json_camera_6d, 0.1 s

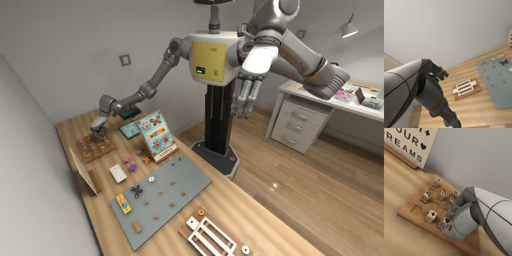R -564 60 1024, 5 78 63, -76 43 -48, 4, tips 16 35 134, 17 64 135, 7 47 76, -11 44 68. L 151 -76 464, 4 78 63, 52 -55 65, 104, tips 9 10 133, 25 -112 135, 7 -113 135, -11 -113 131. Base. Camera 712, -4 -78 -63
{"right": {"position": [-0.564, 0.060, 1.024], "rotation": [0.646, 0.458, -0.611, -0.762, 0.435, -0.480], "gripper": 0.004, "thumb": [0.016, 0.035, 0.134], "index": [0.017, 0.064, 0.135], "middle": [0.007, 0.047, 0.076], "ring": [-0.011, 0.044, 0.068]}, "left": {"position": [0.151, -0.076, 0.464], "rotation": [-0.851, -0.302, 0.430, 0.524, -0.554, 0.647], "gripper": 0.104, "thumb": [0.009, 0.010, 0.133], "index": [0.025, -0.112, 0.135], "middle": [0.007, -0.113, 0.135], "ring": [-0.011, -0.113, 0.131]}, "base": [0.000, 0.000, 0.000]}

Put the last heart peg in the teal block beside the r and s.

{"right": {"position": [-0.565, 0.034, 1.013], "rotation": [0.646, 0.457, -0.611, -0.762, 0.434, -0.481], "gripper": 0.000, "thumb": [0.017, 0.046, 0.131], "index": [0.018, 0.054, 0.132], "middle": [0.007, 0.047, 0.073], "ring": [-0.011, 0.044, 0.066]}, "left": {"position": [0.151, -0.076, 0.464], "rotation": [-0.851, -0.302, 0.430, 0.524, -0.553, 0.648], "gripper": 0.104, "thumb": [0.009, 0.010, 0.133], "index": [0.025, -0.112, 0.135], "middle": [0.007, -0.113, 0.135], "ring": [-0.011, -0.113, 0.131]}, "base": [0.000, 0.000, 0.000]}
